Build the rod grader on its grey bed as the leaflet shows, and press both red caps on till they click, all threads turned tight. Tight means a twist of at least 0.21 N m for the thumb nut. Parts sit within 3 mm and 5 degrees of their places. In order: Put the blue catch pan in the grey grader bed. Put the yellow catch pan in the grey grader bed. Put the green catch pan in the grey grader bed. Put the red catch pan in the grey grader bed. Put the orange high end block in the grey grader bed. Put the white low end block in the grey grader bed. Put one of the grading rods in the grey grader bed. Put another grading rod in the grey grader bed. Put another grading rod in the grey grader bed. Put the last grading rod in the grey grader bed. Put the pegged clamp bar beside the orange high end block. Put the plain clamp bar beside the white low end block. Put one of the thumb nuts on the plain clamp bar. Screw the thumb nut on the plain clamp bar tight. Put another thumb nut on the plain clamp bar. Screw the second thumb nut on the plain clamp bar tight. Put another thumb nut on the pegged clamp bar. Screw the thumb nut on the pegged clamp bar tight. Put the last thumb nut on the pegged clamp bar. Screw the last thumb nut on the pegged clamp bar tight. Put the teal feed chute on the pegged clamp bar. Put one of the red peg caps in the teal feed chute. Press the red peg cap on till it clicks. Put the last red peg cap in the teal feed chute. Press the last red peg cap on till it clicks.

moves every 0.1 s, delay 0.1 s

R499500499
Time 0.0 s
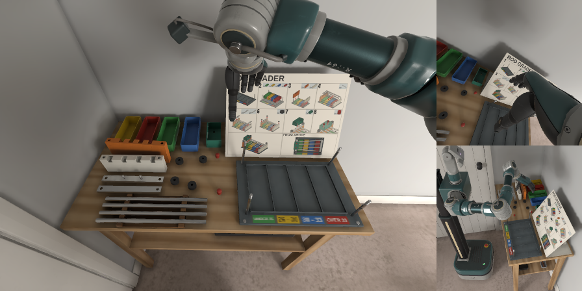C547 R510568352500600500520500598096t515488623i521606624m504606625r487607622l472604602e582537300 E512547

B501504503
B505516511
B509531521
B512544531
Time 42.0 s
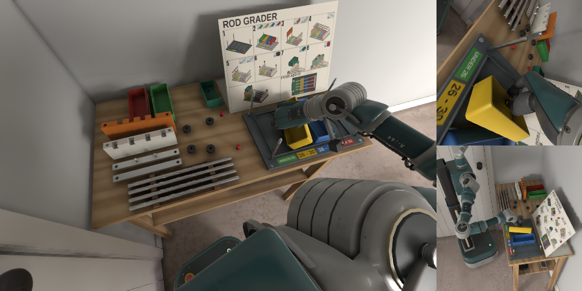C559 R556633354520586547402522502000t513543622i521553625m508556626r490543556l478542551e614579266 E468559

Rt509524488i498485493m497481488
hold
R500501500i495484492m497480488
hold
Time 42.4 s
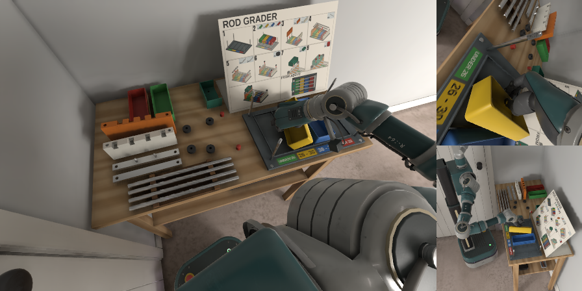C559 R556633354520586548402522502000t514543622i527551624m507557626r490543556l478542551e614579266 E468559

Rt510525488i492484492m498479487
hold
R499500500
R498500500
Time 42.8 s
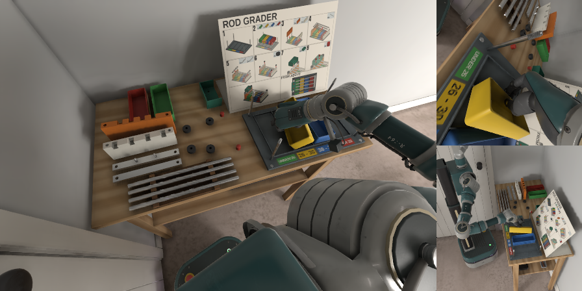C559 R556633354520586548402522501000t513542622i524551624m507557626r490543556l478542551e614579266 E468559

Rt512525487i495486492
hold
R499500499
Ri492484492
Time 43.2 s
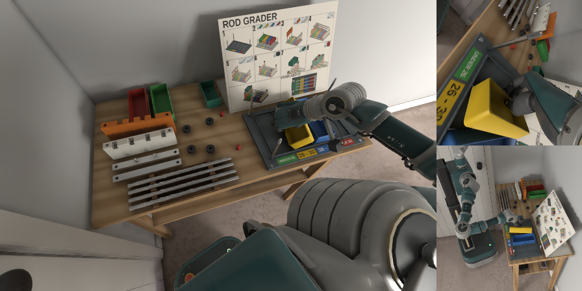C559 R555633354520586548402522501000t514542622i527550624m507556626r490543556l478542551e614579266 E468559

hold
R499498500
R499495500t513525487i496486492m497479486
R499492500
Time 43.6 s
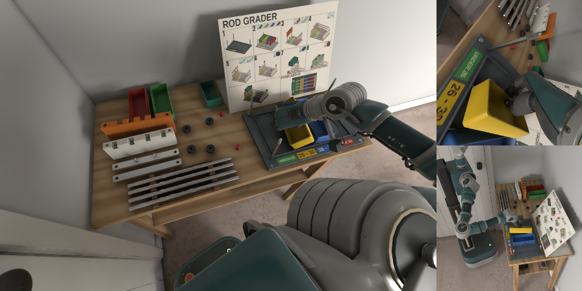C559 R555633354520586548402522501000t513542622i523551624m507556625r490543556l478542551e614579266 E468559

R499489499t513526487i499488494m498480488
R499490499t513528486i503493497m498483490
R499493499
Rt508528486i497484493m499486491
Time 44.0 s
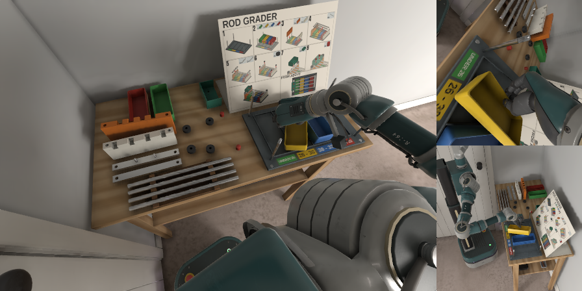C559 R555629354520586548402522501000t519541623i523554625m505551623r490543556l478542551e614578266 E468559

Rt506526487i497482491
hold
Rt503526487i496481491m499488492
Ri501486494
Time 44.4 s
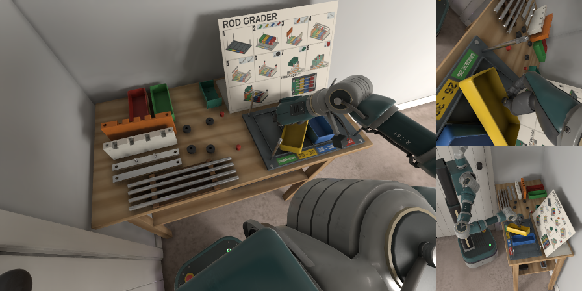C559 R555628354520586548402522501000t520542623i518554624m506550622r490543556l478542551e614578266 E468559

hold
Rt501525488i498483493m500488493
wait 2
R499501500500498500500t500525488e499504500
R500501500500496501500
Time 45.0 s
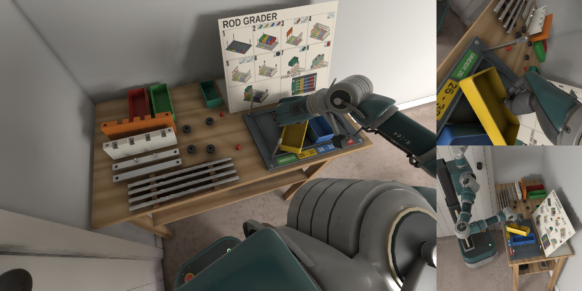C559 R555628354520586548402522501000t520542623i520554625m504550622r490543556l478542551e614578266 E468559

R501501500500492502500t499526487i500484492
R501501500500487503500
R502502500500484503500t498525488i499483492
R502502500500482503500t496525487i496482491m500489493e498504505
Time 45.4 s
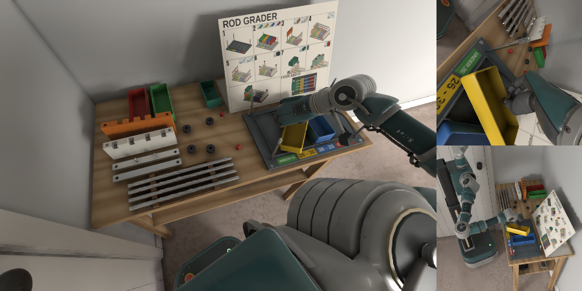C559 R556628354510586550403519487000t521541623i525554625m504550623r490543556l478542551e614578266 E468559

R503501499499481503500
R503502499499481504500t494525488m500490494
R502502500499481504500i502485493m498492495
R501502500498483503500t493525488e498502514
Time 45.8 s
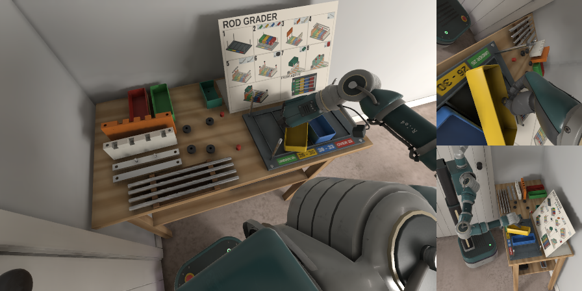C559 R556629354494587549408515464000t521542623i518554625m507549622r490543556l478542551e613579268 E468559

R501503500498487502500t492523489i502482493m499490494
R501505499499490502500
R502509498t490522489i497482492m500488493
R501510499t490524488i494482491m503488493
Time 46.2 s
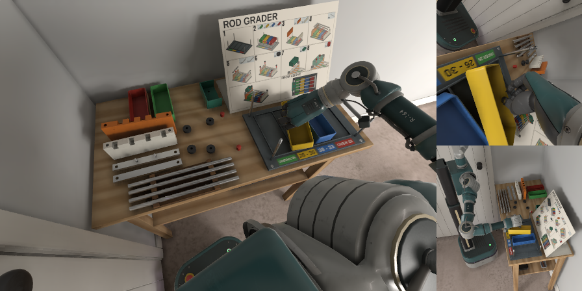C559 R556629354482587545416511446000t522542623i526554626m502549622r490543556l478542551e613579273 E468559

R499506499t490526487m502490494
R499506498t489527486i495484492m499493496
R498505497t490527486i502485493m501492496
R497505496499500500500t491527486m502490495
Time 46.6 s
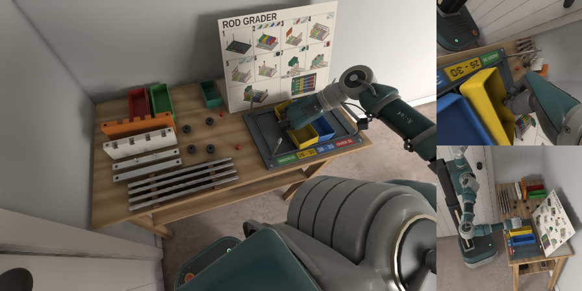C559 R556631354480587546417510445000t519541624i518553624m503549621r490543556l478542551e613579274 E468559

R499505497497500502500m501491496
R501504500495500505500
R502504503495500506500t494525487m501489494
R502504504496500505500t498523488m498492496
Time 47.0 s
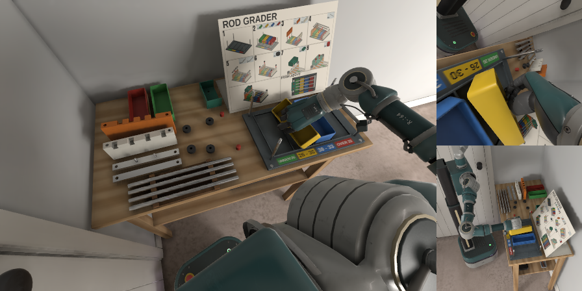C559 R556633353476588542417504445000t509544622i526552625m508551623r490543556l478542551e612580274 E468559

Rt512524488i494486493m496488494
Rt515524489
hold
Ri498485493
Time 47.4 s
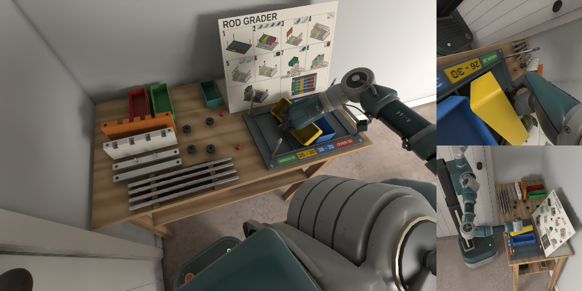C559 R556633354473587540417500445000t504546620i522551624m509552624r490543556l478542551e612580275 E468559

hold
hold
hold
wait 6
R499501500498500499500t509513496i501491497m498493497
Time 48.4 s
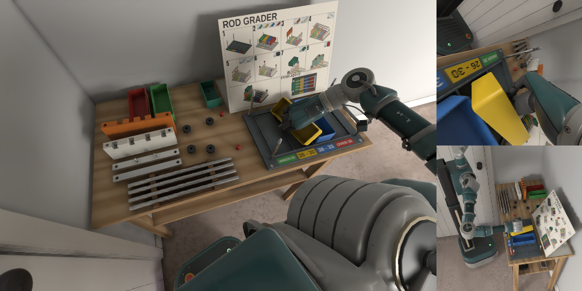C559 R556633354473587540417500445000t503545621i519551624m508553625r490543556l478542551e612580275 E468559

R499501500498500497500t500501500i500501500m500499500
R498501500498500494500t500499500m500501500e500496507
R497499499498500491500t500498500i499502500m501502500
R497498499498501488500t501497500i499502499m500502499
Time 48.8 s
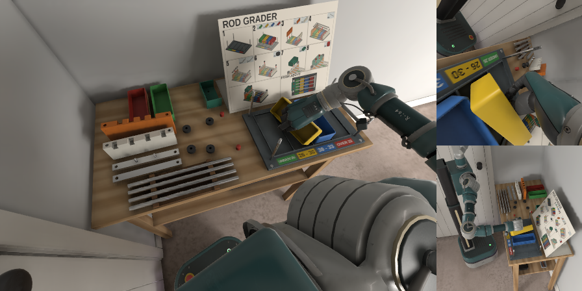C559 R556633353481590538417505445000t502545620i519553625m508555625r490543556l478542551e612578276 E468559

R497497499498502486500t501496501i499503500m501503500
R496497498498503485500t506491502i501505500m500506500r500499504l501498502
R496497498498503485500t510490503i502506501l500499503
R497497498499503485500t509493503i503506501r500498507l501498506e498491514
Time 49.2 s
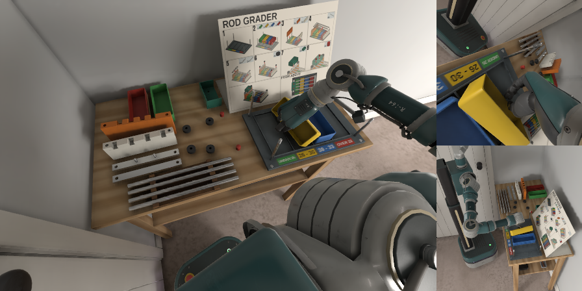C559 R556632353502593536418522448007t507537622i520557624m508560625r490542559l478540553e613571282 E468559

R497497498499503486500t506497502m499500500l500500504
R497497497498504486500t503499501r500501503l500500502
R496498498498504486500t502500500i502501500m498500500r500500502l500500502
R497498498499504488500t502500500r500500502
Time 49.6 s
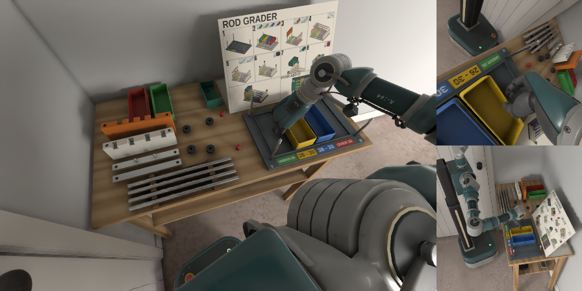C559 R556632352521592534421536451012t513533624i522560625m508561625r490541563l478540556e612568287 E468559

R498498498499504490500
R498499498499503493500l501500501
R498499499500501495500r500499501
Rl500500501
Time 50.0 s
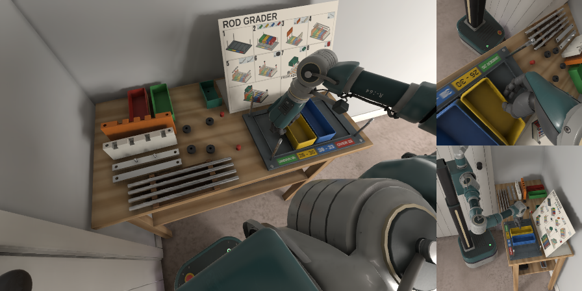C559 R555631352535589531424546454013t515533624i524561625m506561625r490541565l479540558e610564293 E468559

Rl500499501
hold
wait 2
R500500499499501501500
R500500499499502503500
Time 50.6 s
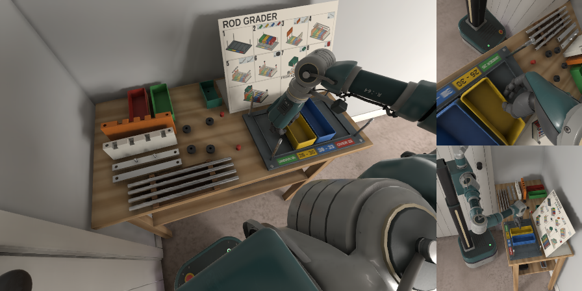C559 R555631352536588531424547454013t515533624i524561625m506561625r490540566l478539559e610564294 E468559

R501500500498503505500
R501500501497503506500
R501501502497504508500
R501501502497506510500
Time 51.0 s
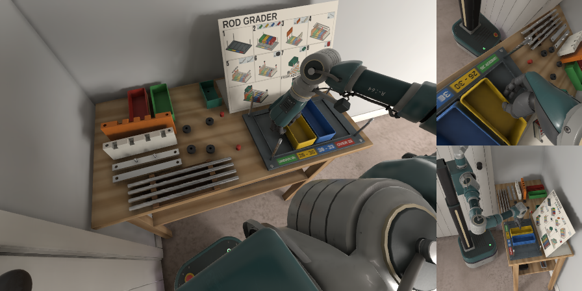C559 R556631352530592526419539456013t515533624i524561625m506561625r490540566l478539559e610565292 E468559

R502501502496506512500
R502501502496506512500
R502502502497506512500
R502502502498506511500
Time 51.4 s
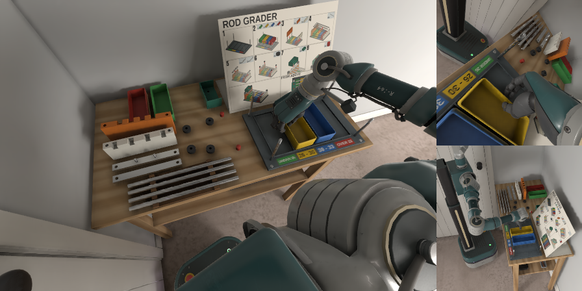C559 R556633353513597518409519463013t515533624i524561625m506561625r490540566l478539559e612567289 E468559

R502501502498506510500
R501500501499505508500
R500501500499503505500
R500501499499502503500
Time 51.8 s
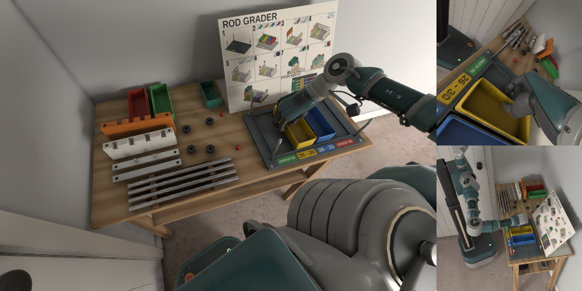C559 R556633354503599516405508469013t515533624i524561625m506561625r490540566l478539559e612568286 E468559

hold
hold
Rt500503500i500498500m500498500
Rt500505500i500496500m500496500
Ri500496500m500496500
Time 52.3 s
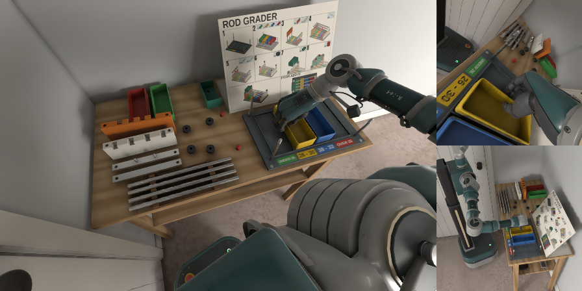C559 R556633354502599515405506471011t515534624i524560625m506560625r490540566l478539559e612569286 E468559

Rt500504500i500495500m500495500
Rt500504500i500495500m500495500
Rt500504500i500495500m500495500
Rt500499500m500495500
